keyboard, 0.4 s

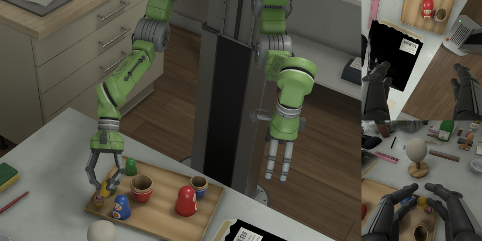R -154 1132 1045, -2 69 -72, -100 0 3, 12, tips 18 -14 147, 18 14 146, -18 16 147, -18 -16 147. L 291 988 1029, -5 100 -3, 12 4 99, 126, tips 18 74 147, 18 -74 147, -18 -74 147, -18 74 147. Base. Camera 1247, 3 65 76, 100 -5 0

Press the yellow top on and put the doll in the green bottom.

R> a14 f6 w11 x1 middle 0 -2 -1 ring 0 1 0
